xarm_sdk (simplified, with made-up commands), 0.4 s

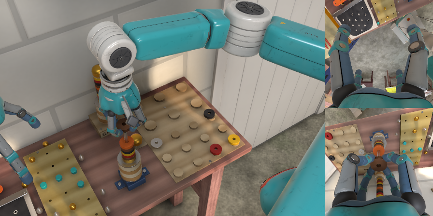R 487 4 217, 0 0 -100, 97 25 0, 26, tips 0 -20 122, 19 0 123, 0 19 122, -20 0 122. L 508 249 374, 0 0 -100, 0 -100 0, 126, tips 0 73 123, 73 0 123, 0 -73 123, -73 0 123. Camera 109 336 819, 42 -52 -74, -79 -61 -2
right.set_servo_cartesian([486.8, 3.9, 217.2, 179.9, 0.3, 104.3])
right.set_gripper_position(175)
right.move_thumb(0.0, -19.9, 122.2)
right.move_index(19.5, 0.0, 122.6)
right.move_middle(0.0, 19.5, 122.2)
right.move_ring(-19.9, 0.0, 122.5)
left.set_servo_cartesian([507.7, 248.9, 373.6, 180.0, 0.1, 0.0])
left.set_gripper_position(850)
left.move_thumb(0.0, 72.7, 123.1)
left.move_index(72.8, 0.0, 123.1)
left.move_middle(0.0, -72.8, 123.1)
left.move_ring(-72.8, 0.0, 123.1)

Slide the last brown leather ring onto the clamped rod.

right.set_servo_cartesian([486.9, 3.9, 213.4, 179.8, 0.2, 104.3])
right.set_gripper_position(74)
right.move_thumb(0.0, -8.5, 116.9)
right.move_index(0.8, 0.0, 113.4)
right.move_middle(0.0, 1.9, 114.0)
right.move_ring(-1.2, 0.0, 113.3)
left.set_servo_cartesian([507.5, 248.8, 373.7, 180.0, 0.1, 0.0])
